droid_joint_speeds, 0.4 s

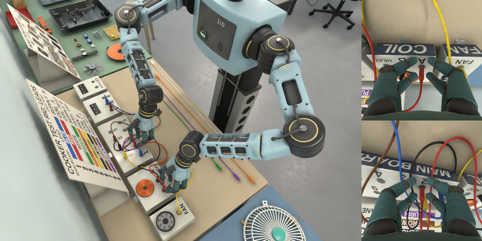R joints 81 5 -111 85 59 -62 -12, 486 57 75, 36 8 -93, -25 97 -2, 18, tips 18 -18 132, 19 17 131, -19 17 131, -19 -17 131. L joints 78 66 -109 112 -128 52 153, 481 283 75, 37 -1 -93, -2 100 -1, 19, tips 18 19 131, 19 -16 131, -19 -17 131, -19 17 132. Torso joints 785. Base. Camera 663 572 912, -36 -48 -80, -83 55 4

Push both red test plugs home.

[0.06, 0.00, 0.03, -0.05, 0.22, 0.00, -0.16, 0.84, 0.000, 0.002, 0.000, 0.000, 0.000, 0.000, 0.000, 0.000, 0.000, 0.000, 0.000, 0.000, 0.07, -0.04, 0.04, -0.04, 0.20, 0.14, -0.13, 0.85, 0.000, -0.005, 0.000, 0.000, 0.000, 0.000, 0.000, 0.000, 0.000, 0.000, 0.000, 0.000, 0.001, 0.000, 0.000, 0.000]
